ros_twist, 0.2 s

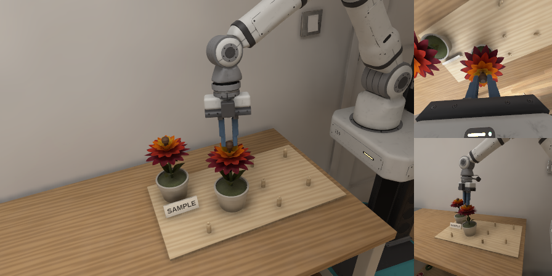R 635 119 1029, 5 17 -98, -96 27 0, 19. Camera 833 745 1449, -19 -83 -53, -96 27 -8

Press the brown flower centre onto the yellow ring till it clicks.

twist: {linear: {x: 0.001, y: 0.000, z: -0.015}, angular: {x: 0.00, y: 0.00, z: 0.00}}
gripper: {position: 0.000}
